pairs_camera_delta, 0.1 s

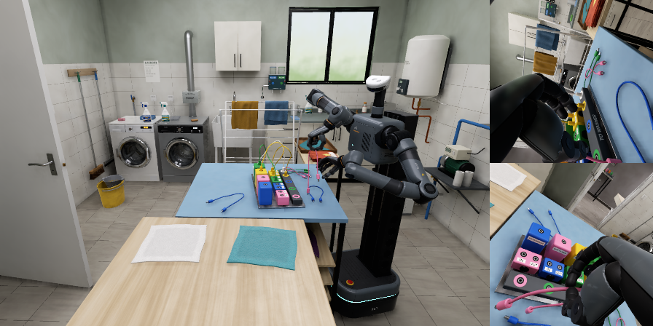R 367 -67 1496, 0 95 33, -97 -8 24, 0, tips 17 36 109, 24 50 110, 6 45 64, -14 43 56. L 429 54 1564, -62 64 46, -2 57 -82, 45, tips 17 -16 124, 26 -77 124, 6 -78 124, -15 -77 121. Base. Camera 736, 0 -94 -34

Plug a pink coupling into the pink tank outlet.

R: position x=+0 y=+0 z=+0 thumb thumb_x=+1 thumb_y=+10 thumb_z=-5 index index_x=-1 index_y=-9 index_z=-6 middle middle_x=+0 middle_y=+0 middle_z=+0 ring ring_x=+0 ring_y=-1 ring_z=+0 | L: position x=+0 y=+0 z=+0 grip=+1 thumb thumb_x=+0 thumb_y=+0 thumb_z=+0 index index_x=+0 index_y=+0 index_z=+0 middle middle_x=+0 middle_y=+0 middle_z=+0 ring ring_x=+0 ring_y=+0 ring_z=+0 | base forward=+0 left=+0 turn_left=+0.0
